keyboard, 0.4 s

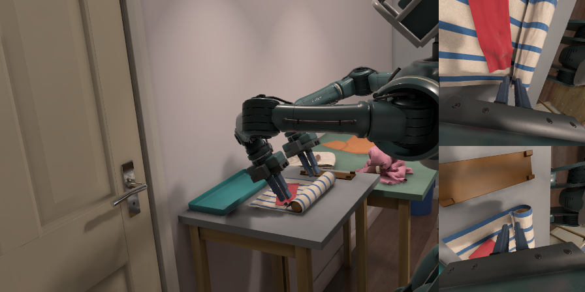R 254 527 1481, 32 88 -34, 74 -46 -49, 13. L 136 527 1303, 43 89 -17, 74 -45 -49, 13. Base. Camera 570, -3 27 96, 100 10 0

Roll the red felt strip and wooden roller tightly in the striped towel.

R> a4 r25 w3 i6 j9 z40 L> a4 r25 w3 i6 j9 z40
